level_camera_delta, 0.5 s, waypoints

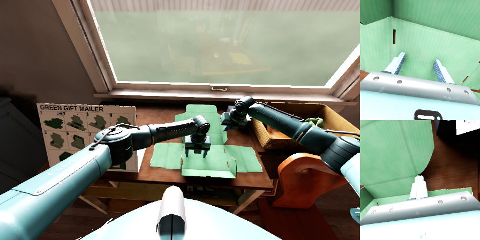R 250 505 482, -8 96 27, 99 10 -6, 0. L 79 558 357, 0 100 1, 100 0 -5, 74. Base. Camera 573, 0 67 74, 100 0 0

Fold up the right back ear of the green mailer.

R493483447505501501501 L500514499500500499500 B500500500
